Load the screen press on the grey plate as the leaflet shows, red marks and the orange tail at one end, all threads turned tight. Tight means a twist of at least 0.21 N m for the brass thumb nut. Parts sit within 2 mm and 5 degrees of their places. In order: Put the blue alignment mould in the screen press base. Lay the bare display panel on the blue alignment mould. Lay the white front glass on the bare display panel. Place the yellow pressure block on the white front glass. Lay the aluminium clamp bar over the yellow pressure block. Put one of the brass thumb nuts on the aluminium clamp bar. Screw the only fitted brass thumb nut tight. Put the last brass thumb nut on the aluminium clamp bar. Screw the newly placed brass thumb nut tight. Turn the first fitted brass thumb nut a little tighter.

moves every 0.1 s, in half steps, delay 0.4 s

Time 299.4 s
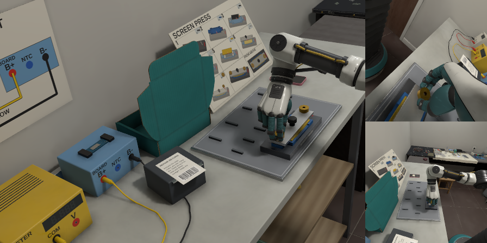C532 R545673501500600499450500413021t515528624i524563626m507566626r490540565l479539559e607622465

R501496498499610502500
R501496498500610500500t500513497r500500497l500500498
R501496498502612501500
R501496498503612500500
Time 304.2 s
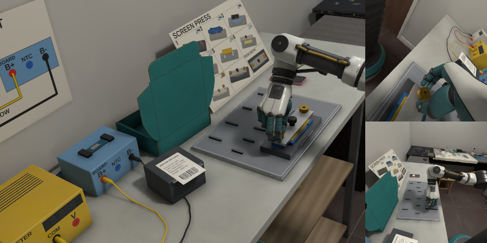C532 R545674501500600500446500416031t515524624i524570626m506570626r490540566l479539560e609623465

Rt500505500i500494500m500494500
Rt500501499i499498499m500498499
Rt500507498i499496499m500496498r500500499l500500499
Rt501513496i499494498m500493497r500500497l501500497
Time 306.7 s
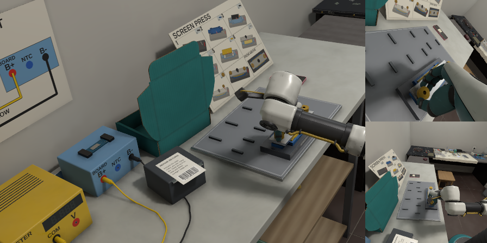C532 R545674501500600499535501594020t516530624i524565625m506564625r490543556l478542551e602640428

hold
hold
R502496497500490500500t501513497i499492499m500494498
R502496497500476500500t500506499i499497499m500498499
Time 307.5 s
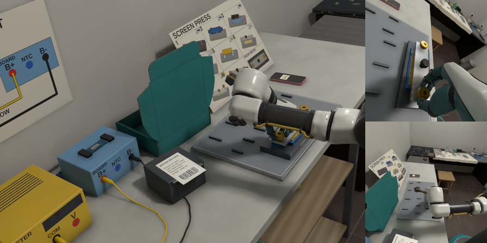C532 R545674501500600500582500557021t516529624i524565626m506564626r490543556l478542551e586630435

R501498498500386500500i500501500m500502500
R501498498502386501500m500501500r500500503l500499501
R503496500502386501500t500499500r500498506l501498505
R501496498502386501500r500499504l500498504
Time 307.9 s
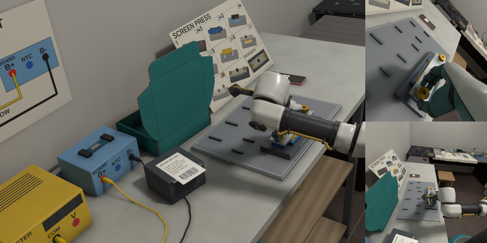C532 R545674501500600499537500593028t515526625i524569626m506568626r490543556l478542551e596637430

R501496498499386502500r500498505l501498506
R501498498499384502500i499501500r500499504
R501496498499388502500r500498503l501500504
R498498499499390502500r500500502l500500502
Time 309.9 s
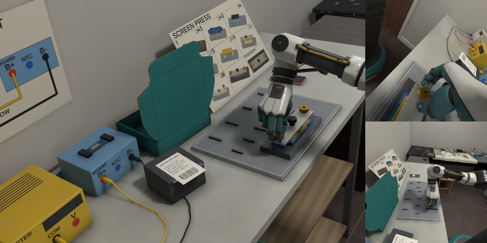C532 R546674501501600500446500416031t515524625i523570626m507570626r490540566l478539560e608623465

Rt501507498i499495498m499496498r500500499
Rt501512496i499492497m499494497r500500497l501500497
R503496500502514501500t502515495i499491497m499492497
R503496500502554501500t501514496r500500497
R503496500502592501500r500500497l501501497
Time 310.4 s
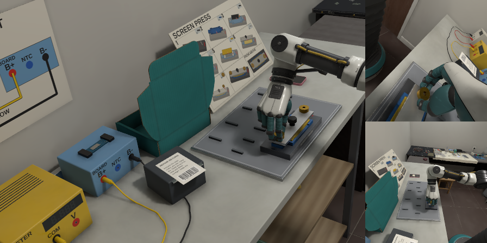C532 R545674501501600500446500416023t515527625i524564626m507566626r490540566l478539560e608623465

R504496498500608500500m500492497
R504496498500610500500r500500497
R501496498502608501500t501512497i498490498m500491497r500500497l500500498
R501496498502608501500
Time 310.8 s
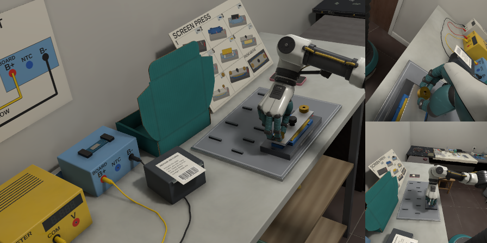C532 R545674501501600500429501430020t515530624i525564625m506566625r490540563l479539557e613625465

R502496497502610501500r500501497l500500498
R502496497502612501500
R501496498503612500500
R501496498501614498500i498490497r499501499l500501499
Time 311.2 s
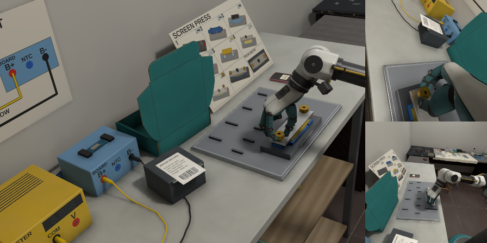C532 R545674501501600500400501496020t515530624i525564626m506567626r490540559l479540554e632631459

R501496498501614498500
R502496497501616498500t500511497i498491497m500493497r500501499
R502496497501618498500t500512496m500493497r500501499l500501499
R502496497501618498500t500511497
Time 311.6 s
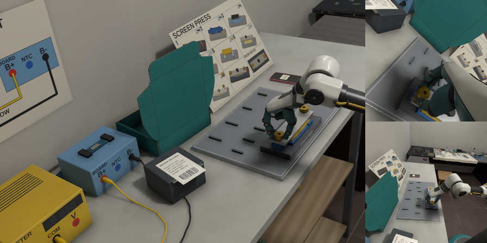C532 R545674501500600499431501572020t515530624i525564626m507566626r490541557l479540552e626641438

R501496496502618497500t500513496
R501496496500618497500t501514496r500501500
R500496497500616497500
R500496497500616500500
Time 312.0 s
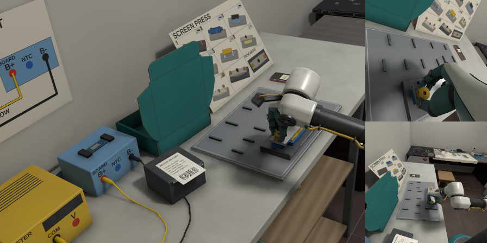C532 R545674501499600499503501600020t515529624i525563626m507566625r490542556l478541551e608642428

R501496496501590498500
R502496497500546500500
R502496497500514500500
hold
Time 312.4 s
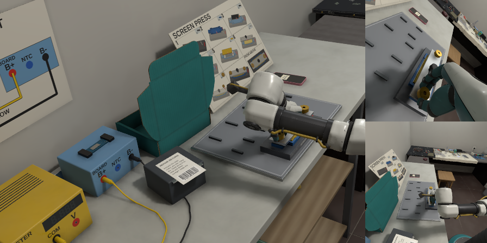C532 R545674501500600500574500567020t515529624i525563626m507566625r490543556l478542551e589633433

hold
R501496496500488500500t500510497i498494498m499495498
R501496496500474500500t500503500i499498500m500499500
R501496496499438502500t500499500i500501500m500501500
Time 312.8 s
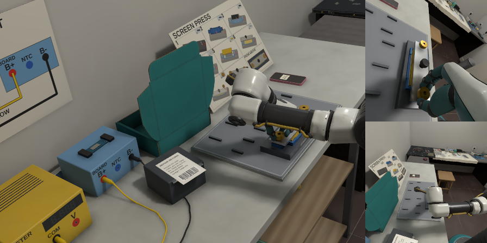C532 R545674501500600500586499550020t515529624i525563626m507565625r490543556l478542551e585629436

R501496496499406502500t499497500i501503500m501504500
R504496495500386500500t499495500i500504500m500505500
R502496497501382498500m500504500
R503496500502380501500t500498500m500501500
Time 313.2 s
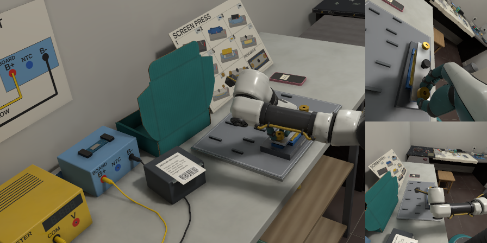C532 R545674501500600500576500565022t516528625i524564626m507566625r490543556l478542551e588632434

R500496500502380501500i500500499
R503494500502380501500i500501499
R501494498502380501500i500502500r500500503l500499501
R501494498500384503500m499500500r500498506l500498505
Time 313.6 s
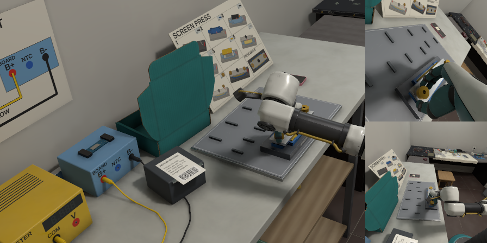C532 R545674500501600499519501598031t515524625i524569626m507571625r490543556l478542551e601639428

R498494499500384503500r500499504l500499504
R498494499500388503500
R498494499500386503500r500500502l501500502
R500496497499390502500i499499499
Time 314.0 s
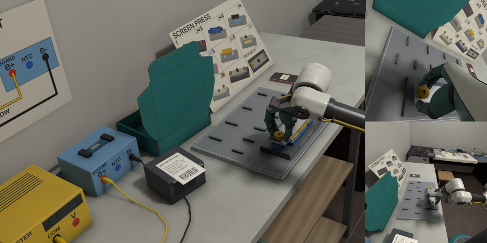C532 R546675501502600500434501575031t515524624i524570626m507570625r490543559l478540552e625642437

R498494499499390502500l500500502
R498494499499390502500r500500502l500500502
R497492500498390503500
R497494500499386502500r500500502l500500502
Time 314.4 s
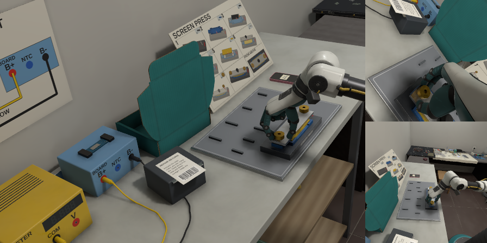C532 R546675501502600501402502519031t515524624i524570626m506570625r490542562l478540556e633636450

R497494500499384502500r500499501
R498494496497406500500m500499500r500499501
R499492494497448500500l501499501
R501494496r500499501
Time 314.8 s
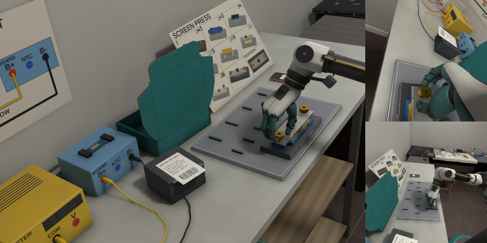C532 R546674501501600500415501447031t515524624i523570625m506570625r490542564l478540558e626628462

hold
hold
Rt500506500i500495500m500494500
Rt500502500i500499501m500499500
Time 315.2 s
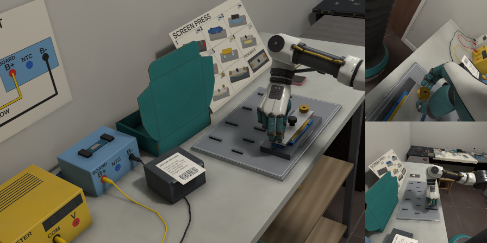C532 R545674501500600499453499412031t515524624i523570625m506570625r490541565l479539559e606622466

Rt500506499i500499500m500497499r500500499l500500499
Rt500509497i500497499m500496498r500500497l500500497
R501496498503506500500t500510497i500495498m500494498l501500497
R502498497503544500500t500505499i500497499m500496499r500500497
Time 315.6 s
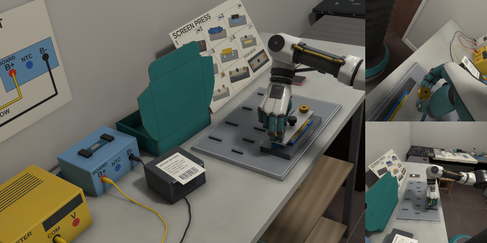C532 R546674501500600499453500412026t516526624i523567625m506568626r490540566l479539560e606622466

R502496497502584501500t500506499i499497500m500495499r500500497l501501497
R504496495499606502500t501508499i499496500
R502496497499610502500t501510497i499495499m500494498r500500497l500500498
R501496496500608500500t502511497r500500497l500500498
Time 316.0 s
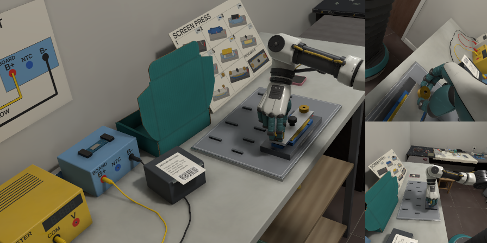C532 R545674501501600500450501414022t515529623i524566625m506566625r490540563l479539557e606622466

R501496496502608501500t502512497i499494498m500492497l500500498
R498496496502610501500r500501498l500501498
R500496497502610501500t503511497
R500496497502612501500r499501499l500501499
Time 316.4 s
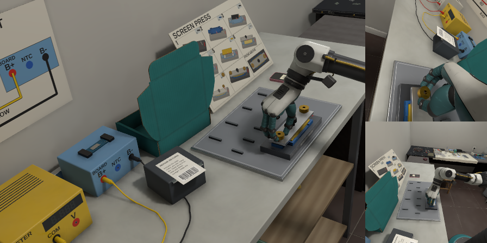C532 R546674501501600500406501467022t515530624i524566625m506567625r491540560l479540554e626628462

R500496497503612500500
R500496497501616498500r499501499l500501499
R498496499501618498500
R498496499501620498500
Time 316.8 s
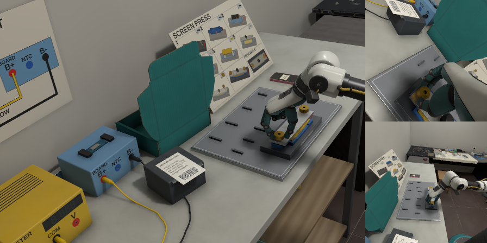C532 R545674501500600499412501547021t516530624i524566625m507566625r490541557l479541552e632638446

R498496499502620497500t500512497m499494498r500502499
R498496499502622497500
R498496499502622497500
R498496499501620498500
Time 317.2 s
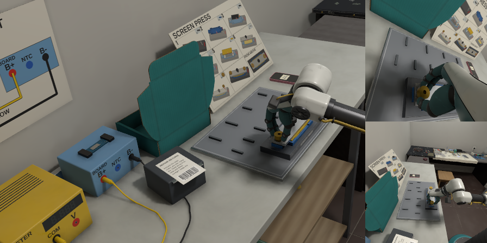C532 R545674501499600499462501593021t517530624i524566625m507566625r490542557l478541551e620643433

R498496499500620500500
R501496498500606500500
R501496498501566498500
hold
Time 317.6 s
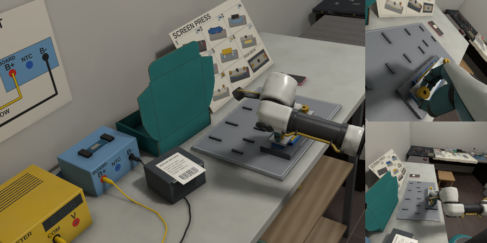C532 R545674501500600500543500590021t516529624i524566625m506565625r490543556l478542551e600639429

R502496497
hold
Rt501512497i499496499m500495498
R501496498500492500500t500505499i500498500m500498500
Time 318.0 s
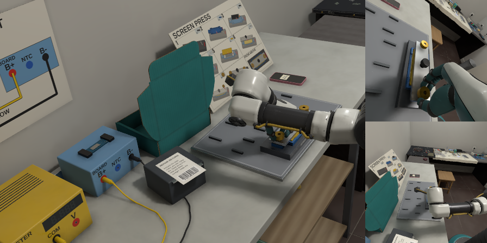C532 R545674501501600501586499551021t515529624i524566625m506565625r490543556l478542551e585630436

R501496498500482500500t500499500i500501500m500501500
R502496497500450500500t500497500i500502500m500503500
R502498497500414500500t500497500i500503500m500504500
R504498495500388500500
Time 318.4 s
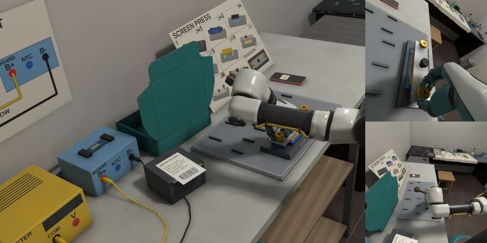C532 R545674501500600500586499551021t516529624i523566625m506565625r490543556l478542551e585629436

R502496497500382500500t500498500i500501500r500499501l500499501
R504496498500380500500r500499502l501498503
R503496500500382500500r500498506l501498505
R501496498502380501500r500499504
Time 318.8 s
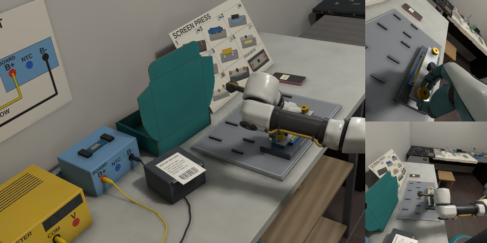C532 R545674501500600500558500581027t516526624i524569625m506568625r490543556l478542551e591634432

R500496497500378503500r500497504
R500496497499382502500i500501500r500498503l500500502
R501496498499386502500r500499503
R498496499499388502500m501501500l500500502
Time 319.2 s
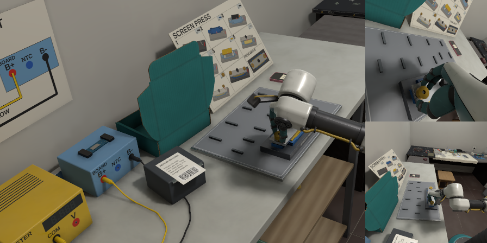C532 R545674501502600500471501596030t515525624i524569625m506569625r490541561l479539555e615643430

R498498499498390503500r500501502l500500502
R498498499496392502500
R500496500497392500500
R498494499497392500500r500500501
